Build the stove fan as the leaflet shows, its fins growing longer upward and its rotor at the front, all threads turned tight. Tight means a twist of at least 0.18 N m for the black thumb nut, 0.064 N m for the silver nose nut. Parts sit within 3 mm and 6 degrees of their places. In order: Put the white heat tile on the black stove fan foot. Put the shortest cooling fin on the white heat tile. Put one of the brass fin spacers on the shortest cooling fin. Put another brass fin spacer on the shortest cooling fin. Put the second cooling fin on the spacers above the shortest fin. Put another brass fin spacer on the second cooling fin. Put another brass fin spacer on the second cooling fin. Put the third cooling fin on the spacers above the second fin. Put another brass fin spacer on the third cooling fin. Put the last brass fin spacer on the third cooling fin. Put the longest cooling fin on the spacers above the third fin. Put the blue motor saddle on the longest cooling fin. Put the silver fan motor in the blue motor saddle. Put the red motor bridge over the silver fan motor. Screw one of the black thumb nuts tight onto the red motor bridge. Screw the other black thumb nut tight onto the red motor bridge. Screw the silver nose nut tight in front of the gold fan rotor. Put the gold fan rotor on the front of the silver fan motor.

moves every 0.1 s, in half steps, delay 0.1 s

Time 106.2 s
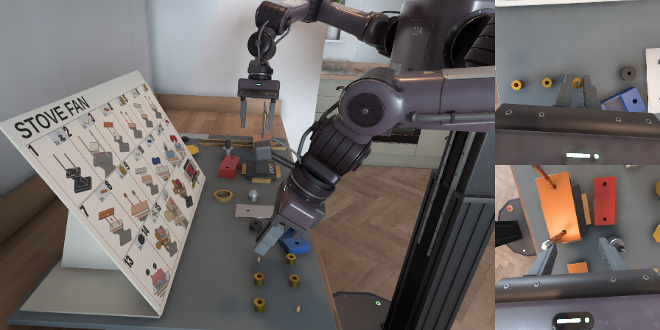C524 R508564463496597475402501518064e552481541 L510583358455589509518500598014e603503314

R393512557509568505500 L501448565500502500500
R392514559508570507500 L506442590500504500500
R396516560505570510500 L512440604498504499500
R399518559503570511500 L513440608500504500500
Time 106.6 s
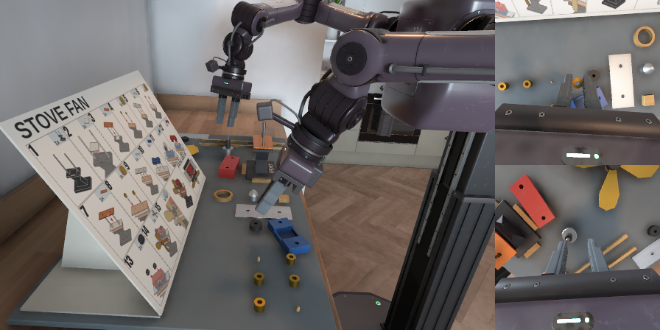C524 R485567476484598487424496564031e549482536 L511571374455589509520500598014e596500315

R397520557500570513500 L513438610500504500500
R395522556499570516500 L511440610501504498500
R397526557497570518500 L511444610501504498500
R400530555494568519500 L511444610500504500500
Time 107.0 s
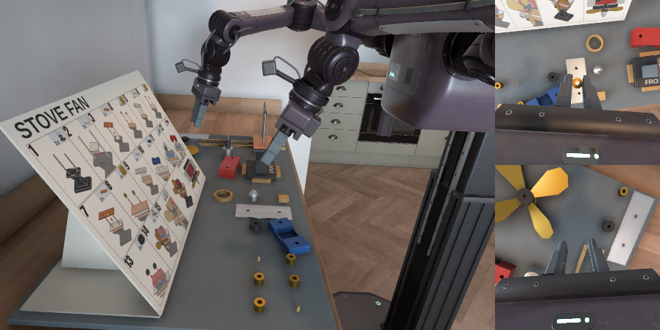C524 R464571487472596498462491592031e544488529 L513559395456589510522500597014e577489323

R400532555491566522500 L512444612502504501500e426432580
R407532553491562522500 L512446612502504501500e439420590
R429524541492548519500 L513450610500504500500e455414599
R455514524495532515500 L514456607500504500500e465428600
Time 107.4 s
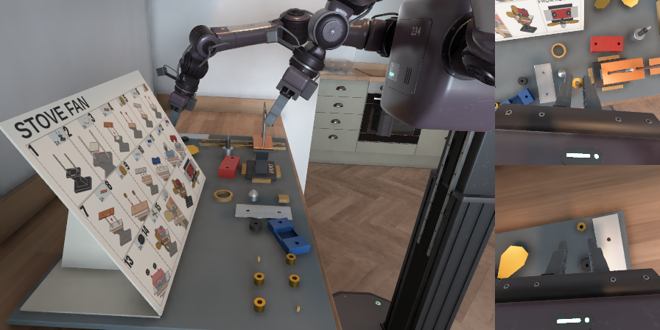C524 R440579500460591510517496598031e539499516 L515546422456589512525500597014e561473341

R480506511497518510500 L512468585500504500500e474456578
L510480557
L506490527502502501500
R507498498 L502496507
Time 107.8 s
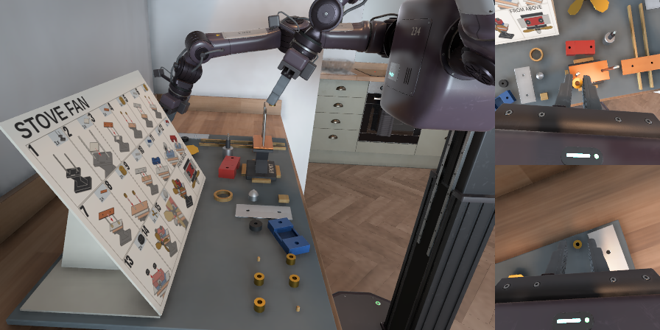C524 R435580503457589513528500596031e538504507 L517540439456589512528500596014e556461359

hold
hold
hold
hold
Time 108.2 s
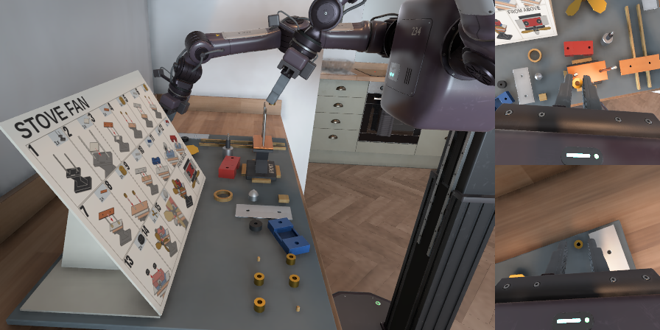C524 R435580502456589513528499596031e538504507 L517540439456589513528500596014e555461359

R510498503
R512498502 L503500497
hold
hold
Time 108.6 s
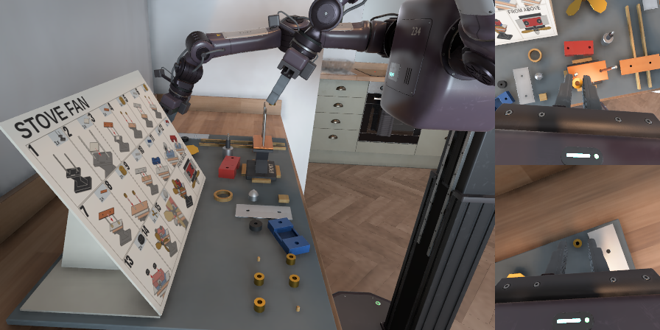C524 R435581503456589513528499596031e538504509 L517540439456589513528500596014e555461359

hold
L489502503
L477504506
L482506503
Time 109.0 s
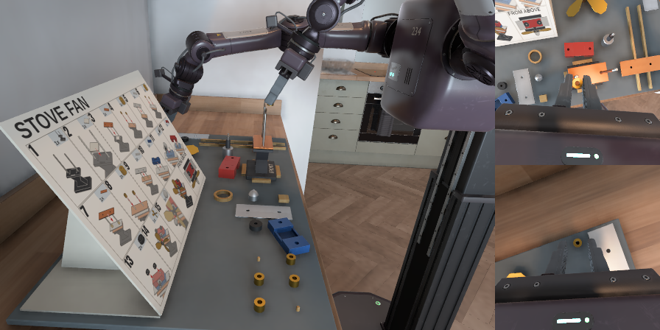C524 R436580503456589513528499596031e538504509 L515541439457589513528500596014e555462359

L496508501
L502510501
L504510499
L504506499
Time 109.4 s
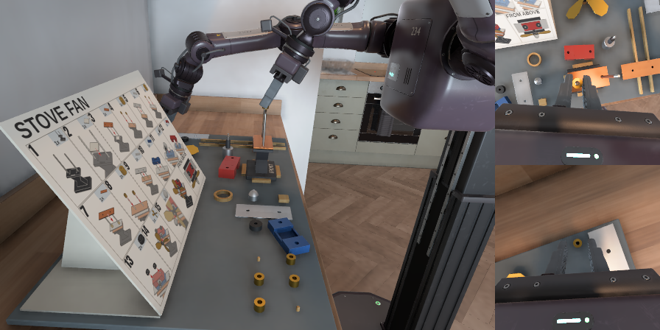C524 R435581503456589513528499596031e538504509 L513543439456589513528500596014e554463360

hold
R506498500 L502500501
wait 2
L504502501
L504508501
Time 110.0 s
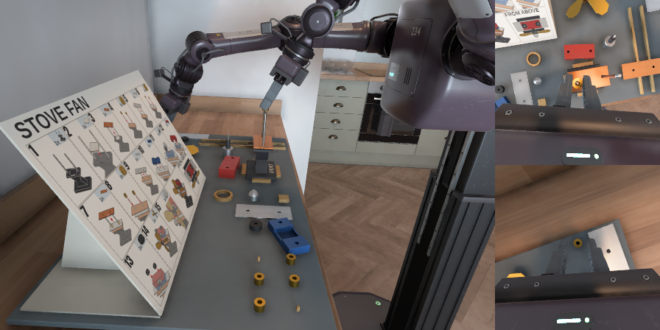C524 R435581503456589513528499596031e538504509 L513544439456589513528500596014e553463360

L502518499
L502526499
R506502502 L502536501
R504508501 L504546501
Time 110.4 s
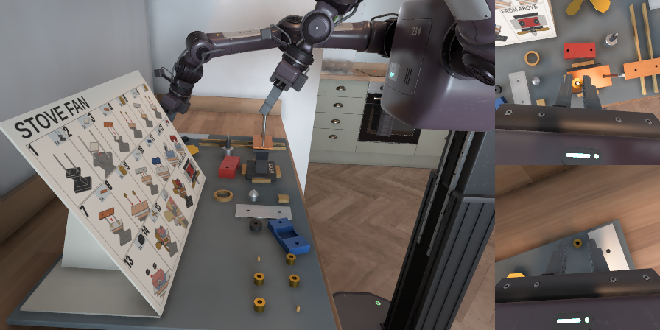C524 R435580503456589513528499596031e538504509 L514548439456589513528500596014e552465360

R502518501 L502552499
R502524501 L502552499e483524507
R504526501 L502550499e484520510
R506526502e504526468 L504544499
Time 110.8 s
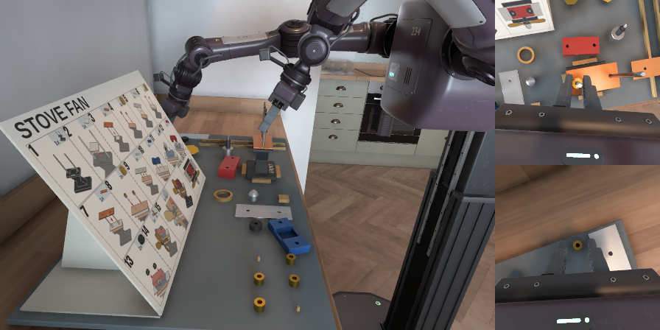C524 R435584503457589513528499596031e538507505 L514558439456589513528500596014e548470362

R508518500e503520478 L504530501
R510508501e503516484 L502514501
Re502512486 L502504501
R510498501
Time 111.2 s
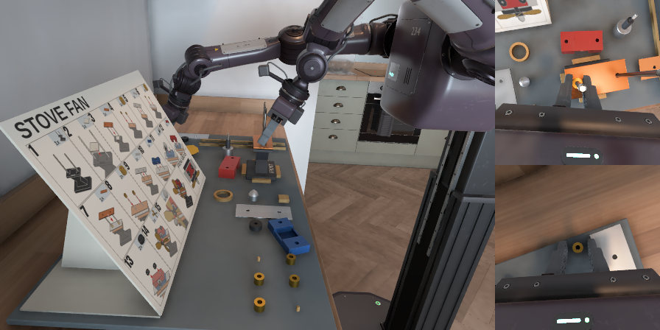C524 R434589503457589513528499596031e538511500 L514566440456589513528500596014e546473364

hold
R510498501500500500470 L502498499500502500513
hold
hold
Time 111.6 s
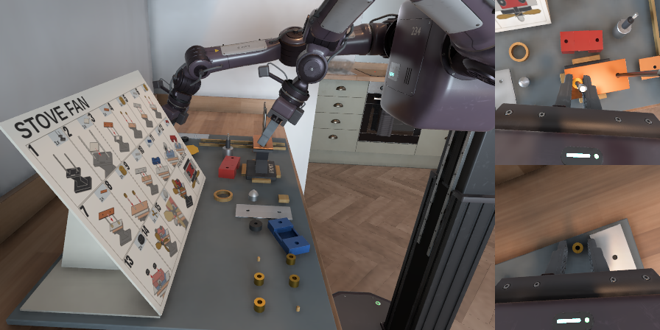C524 R434589503457589513528499596030e538512499 L514567439456589513529500596014e546473363

R512496502
hold
hold
hold
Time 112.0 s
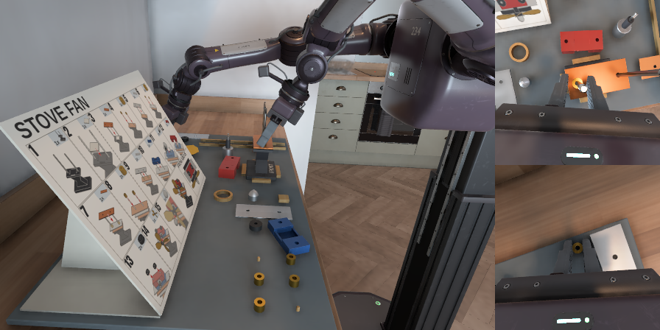C524 R434589503457589513528499596015e538511500 L514567439457589513529500596027e546473363

hold
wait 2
R512496502
hold
hold
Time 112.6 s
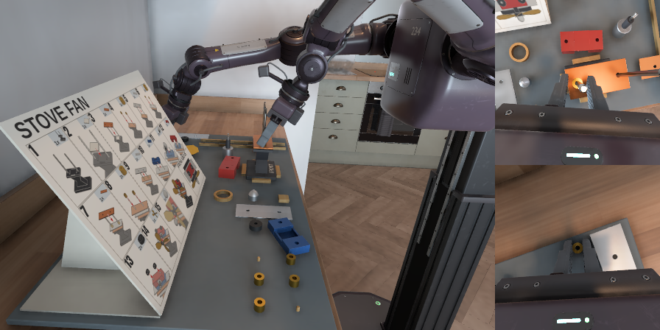C524 R434589503457589513528499596015e538511501 L514567439457589513529500596027e546473363

hold
hold
R513486500 L511492499
R517476499 L518484495
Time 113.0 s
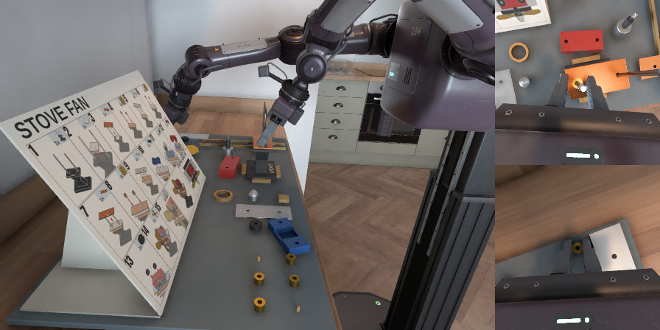C524 R434589503457589513528499596015e538510501 L514567439457589513529500596027e546473363

R528468496500496500500e503472557 L527478487499498498500
R541460487500494500500e506470571 L533478481
R551452484498492499500e512470571 L536484471500496494500
R566448474499488498500e518476572 L539498441499492483500
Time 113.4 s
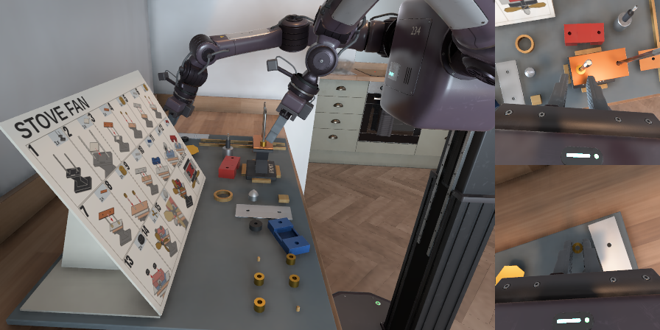C524 R440581501456589512525499597015e539503516 L519562436458590513528500596027e548471361

R582440464501486498500e522478572 L540514410497486474535
R590434458501484498500e525470562 L520534393497484470500
R595434456499482498500 L497552386495482467500
R595436456499482498500 L474564392494480465500
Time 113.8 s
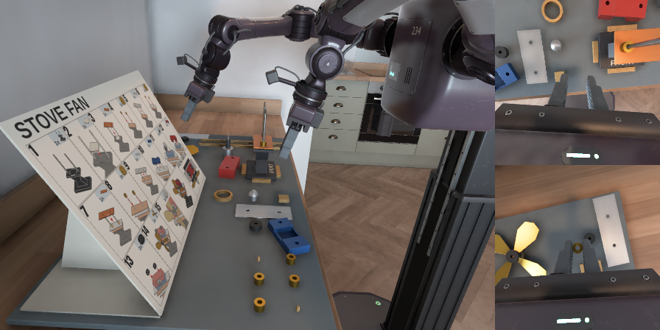C524 R457568494455589507514499599015e545496533 L525567416476597507517497599033e556474346

R592438457501484498500e521464527 L457566408493482467500
R593440455501484498500e522446517 L458554433493486475500
R597440454499482496500e525426508 L467538457494490484500
R601442451499482498500e530414499 L485516479496494493500
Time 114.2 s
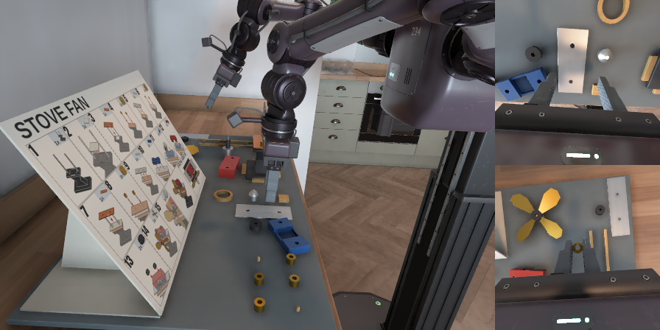C524 R477554484454589501501499600015e551487542 L516581398498600501504499600062e557482340

R602446447501484498500e527424494
R603454443501484498500e526428483 L504498501
R600462438501482498500e526428477
R597476433501482498500e515448471
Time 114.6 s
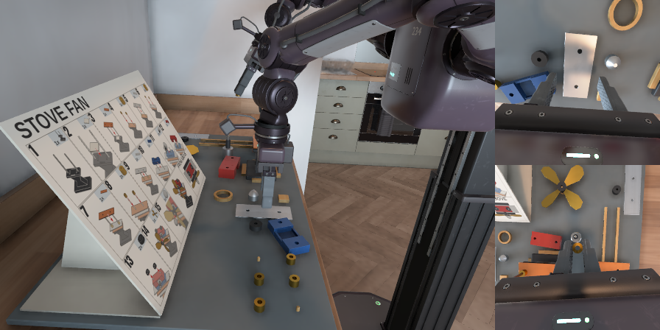C524 R499542472454589495489499599015e558469542 L515582396500600500502500600062e556483342

R594488432501484498500e501468469
R575498445499488498500e494484471
R551504461499492498500
R527506479500494500500
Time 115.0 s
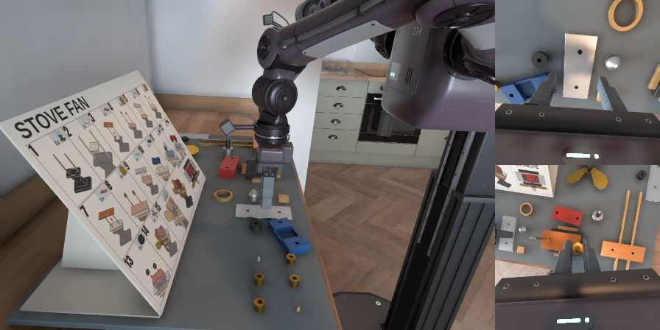C524 R515540460455589491479499598015e560461536 L515582396500600500502500600062e555483342

R510502495500498500500
hold
hold
hold
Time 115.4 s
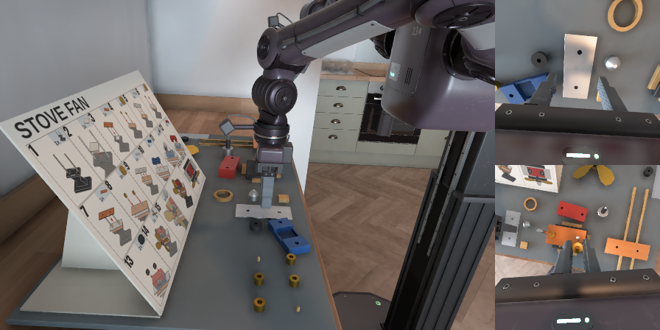C524 R518540457456589490477500597015e560460534 L514582396500600500502500600062e555483342

hold
R500500500
R498500499 L502498501
R496500501
hold
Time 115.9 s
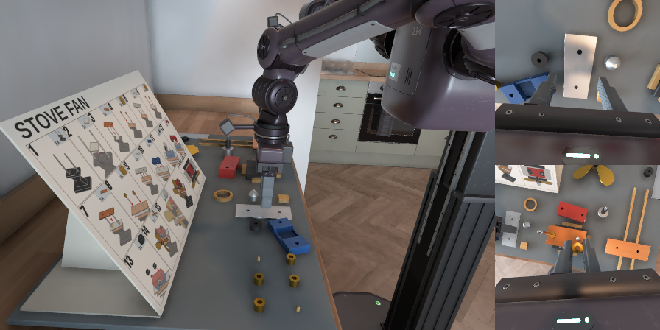C524 R518541457456589490477500597015e559460534 L514582396499600500502500600062e555483342

hold
hold
R492500498
R482504497
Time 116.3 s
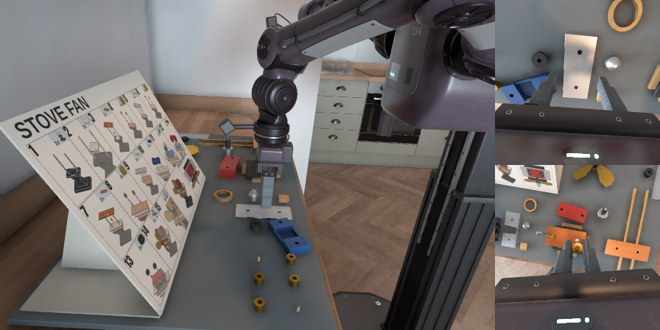C524 R517541457456589490477500597015e559461534 L514582396499600500502500600062e555483342

R486508498
R496508501
R502510501
R504510501
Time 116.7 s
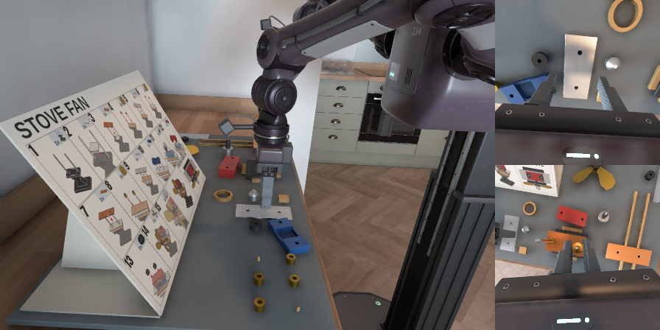C524 R514542456456589490477500597015e558462533 L514582396500600500502500600062e555483342

R504506501
hold
hold
hold
R501504502
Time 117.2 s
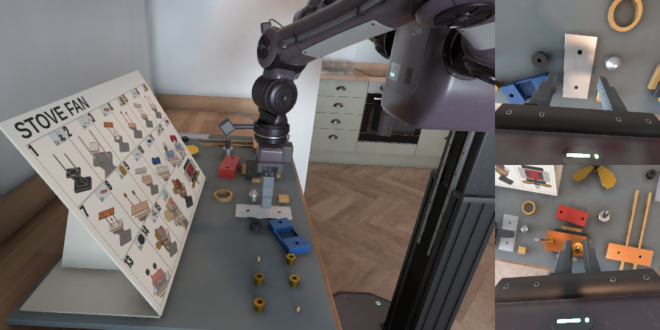C524 R514544456456589490477500597015e557462533 L514582396499600500502500600062e555483342

R501510502
R502516501
R504526501
R504538501
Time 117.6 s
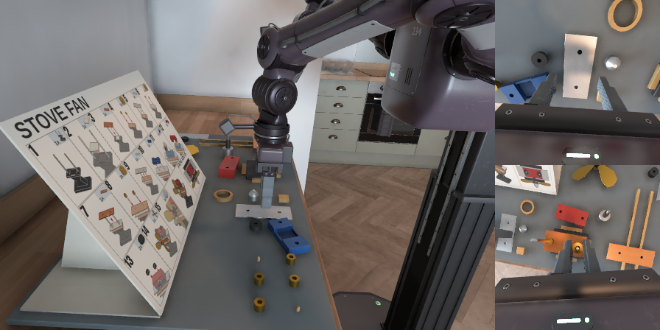C524 R514547456456589490477500597015e556463533 L514582396499600500502500600062e555483342

R502546501 L502500501
R502550501e484520491 L502508501
R501554502 L502520501
R503550503 L499532502
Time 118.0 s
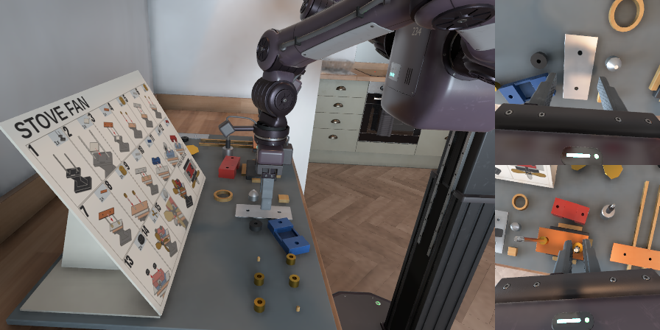C524 R514558456456589490477500597015e553468531 L514584396500600500502500600062e555484342

R504544501 L499536502500502500500
R502530501 L502528501
R502516501 L502514501
L504504501
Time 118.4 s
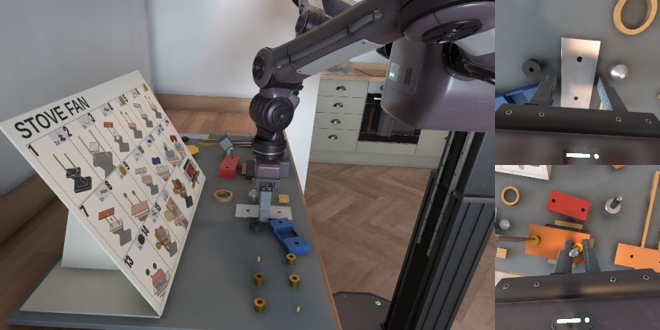C524 R514566456456589490477500597015e550472529 L514590396500600500503500600062e553487343

L504500501e496496505
R503498503500500500512 L502500501500500500460
L502500501500500500460
L502500501500500500460
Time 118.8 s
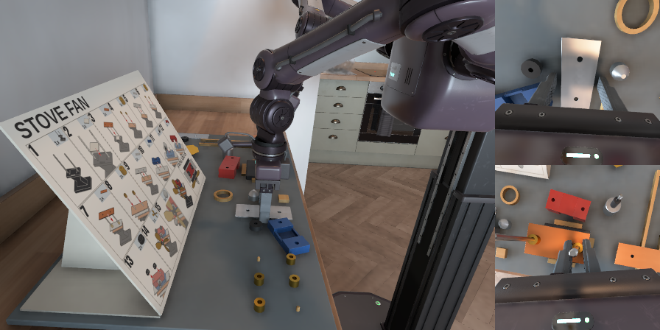C524 R514567456456589490477500597015e549473529 L514591396500600500503500600062e553487343

hold
L501500502500500500460
R502498501 L502500501500500500490
L502500501500500500490
L502500501500500500490
hold
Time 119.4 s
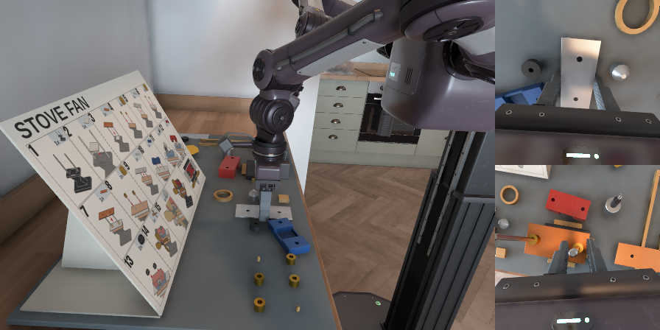C524 R514567456456589490477500597027e549473529 L514591396500600500503500600049e553487343

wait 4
R510492503 L502488501
R517484505 L506474502500504500500
R526478512502496501500 L514444508500520500500
R530476524505490497500 L525416514500536500500
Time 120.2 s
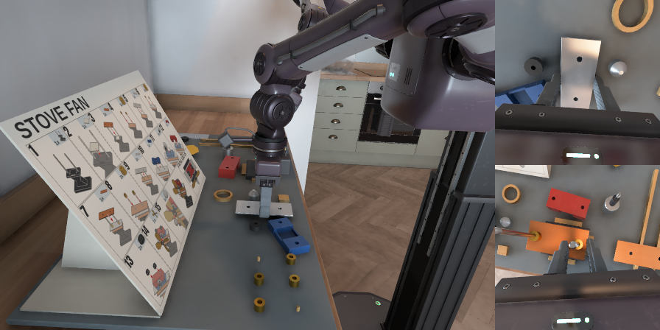C524 R516565457456589490477499597027e550472530 L515587396500600500507500600049e554486343

R522484551512476493500 L535400523500550500500
R510498576520460489535e539498564 L541396536500562500500e520442508
R501512592523450486500 L541400552500568500500e512438522
R495518601526444483500 L539408570500568500500e506430543
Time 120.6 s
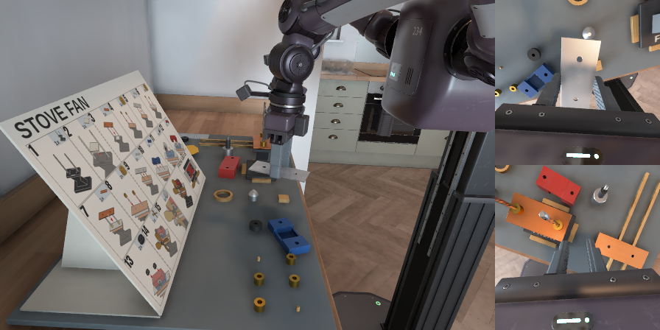C524 R520563469464593491454491589027e557470540 L522565402499600501546500589049e559475341

R492520602524440482500 L535422584499566498500e499428560
R494520603522438482500 L530432593499568498500
R496522601520436483500e531526543 L523444603500568500500
R495522599516436482500e523530534 L513456608502566501500
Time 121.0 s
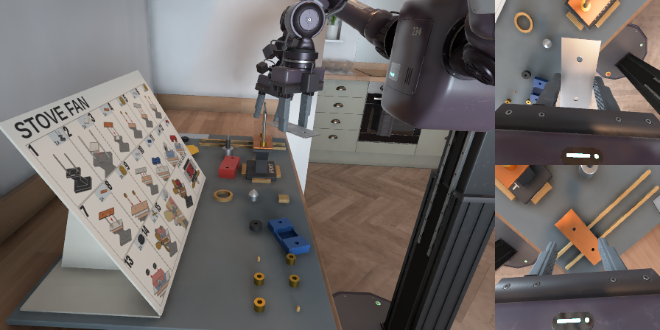C524 R518567489478597494423486562062e567473554 L529550418500600500581500559049e560461353

R495522599515438479500 L496468610502566499500
R497520593512440481500 L478478602501562498500
R497514572508452486500 L468488572500548500500
R498510548505468489500 L471494541502534501500
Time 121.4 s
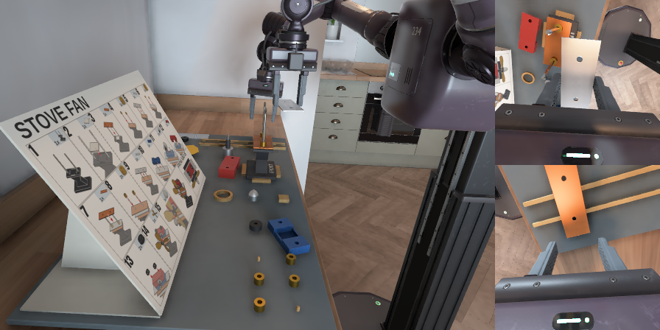C524 R517573513496600498401497514062e572478560 L527543444501600499600499508049e555454374

R502502520504482495500 L483496514502518501500
R504498501
L504498495501500502500
L503498497
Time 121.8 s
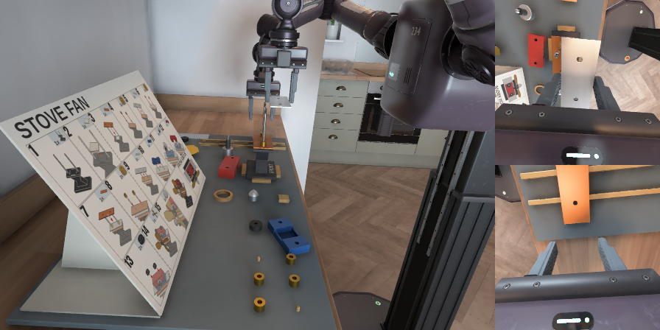C524 R517574518500600500400500503062e572478560 L523542448501600500600499496049e554453381

hold
hold
hold
R502498494
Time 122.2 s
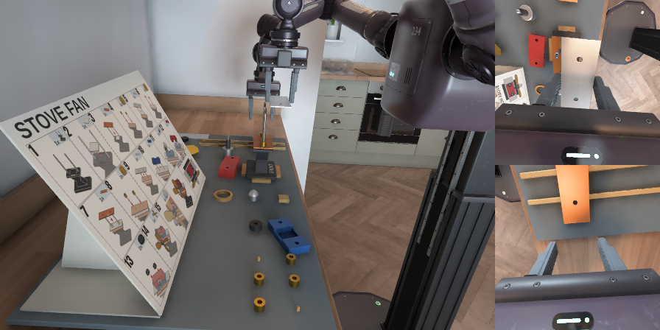C524 R517574518500600500400500503062e572478560 L523542448500600500600500496049e554453380

L504500495
hold
hold
R501498498
hold
